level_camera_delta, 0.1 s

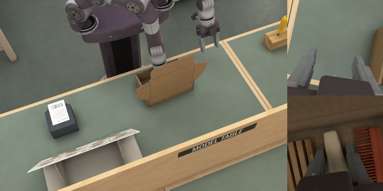R 44 1361 886, 16 92 -35, -91 0 -42, 38. L 261 1229 1028, 17 92 -35, -91 0 -42, 64. Base. Camera 1380, -4 85 53, 100 4 0

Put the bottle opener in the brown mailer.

R499493501500500500506 L500500500 B500500500
